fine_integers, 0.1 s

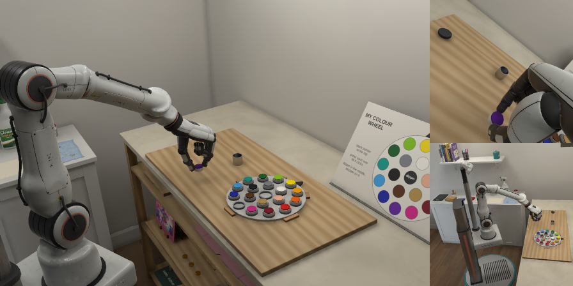R 573 -40 79, 1 1 -100, 91 -42 0, 12, tips 22 44 176, 22 90 177, 9 64 89, -14 60 79, -31 59 72. Base. Camera -442 -905 805, 71 55 -44, 58 -81 -7
57282,-4035,7925,-26460,-16900,-182,1202,2169,4366,17587,2195,9015,17717,891,6381,8924,-1396,6008,7950,-3090,5934,7246,0,0,0

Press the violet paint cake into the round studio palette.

55516,-9255,7943,-27090,-15999,0,0,2264,5059,17403,2283,8305,17531,919,6342,8946,-1441,5989,7923,-3019,5894,7281,3,-5,0
